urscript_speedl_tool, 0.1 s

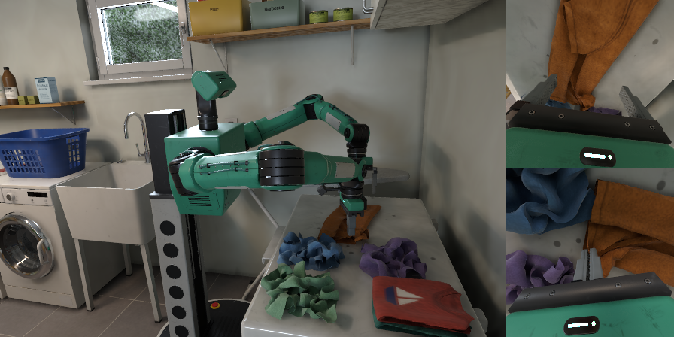R 287 509 1028, 0 100 0, -1 0 100, 2. L 356 433 1206, -6 97 -24, 96 -1 -29, 110. Base. Camera 551, -2 26 97, 100 6 0

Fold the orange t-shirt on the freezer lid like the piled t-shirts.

speedl(in_tool([-0.023, -0.020, -0.035, -0.01, 0.01, 0.17]), a=5) # right
rq_move(245) # right
speedl(in_tool([0.000, 0.000, 0.000, 0.00, 0.00, 0.00]), a=5) # left
rq_move(0) # left
set_base([0.000, 0.000, 0.00])
